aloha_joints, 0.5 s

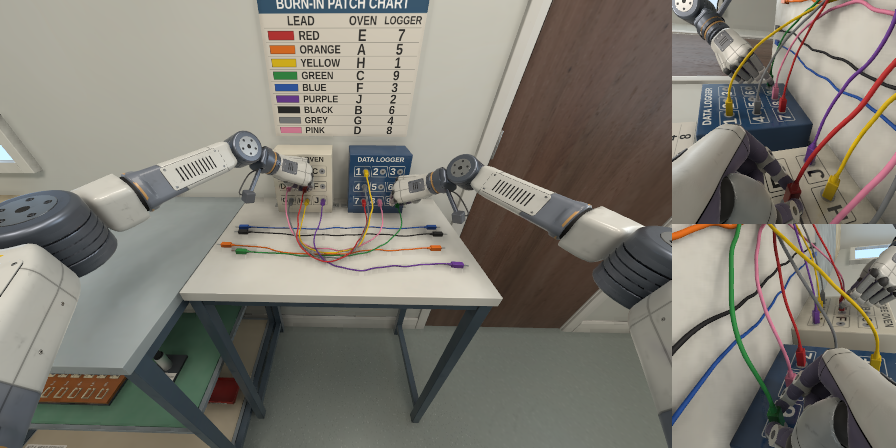R joints 92 40 -88 65 120 -45 -96, 762 -195 54, 71 4 -71, -6 100 0, 2, tips 16 35 124, 16 60 126, 7 45 63, -10 43 56, -22 42 51. L joints 99 29 -93 62 120 -44 -87, 766 97 104, 71 -7 -70, 10 99 0, 3, tips 16 -35 124, 16 -60 126, 7 -45 63, -10 -43 56, -22 -42 51. Torso joints 520. Base. Head 0 34. Camera 138 0 400, 83 0 -56, 0 -100 0
[1.735, 0.507, -1.617, 1.087, 2.086, -0.762, -1.525, 0.03, 0.016, -0.035, 0.124, 0.016, -0.060, 0.126, 0.007, -0.045, 0.063, -0.010, -0.043, 0.056, -0.022, -0.042, 0.051, 1.613, 0.692, -1.543, 1.138, 2.092, -0.777, -1.668, 0.03, 0.016, 0.035, 0.124, 0.016, 0.060, 0.126, 0.007, 0.045, 0.063, -0.010, 0.043, 0.056, -0.022, 0.042, 0.051, 0.520, 0.000, 0.000, 0.000, 0.001, 0.599]

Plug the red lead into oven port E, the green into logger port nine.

[1.772, 0.561, -1.677, 1.229, 2.032, -0.693, -1.397, 0.07, 0.015, -0.031, 0.124, 0.016, -0.063, 0.125, 0.006, -0.044, 0.069, -0.010, -0.041, 0.062, -0.021, -0.040, 0.055, 1.656, 0.751, -1.623, 1.277, 2.060, -0.699, -1.562, 0.09, 0.015, 0.030, 0.125, 0.016, 0.063, 0.126, 0.006, 0.043, 0.072, -0.010, 0.041, 0.061, -0.021, 0.039, 0.058, 0.519, 0.000, 0.000, 0.000, -0.001, 0.600]
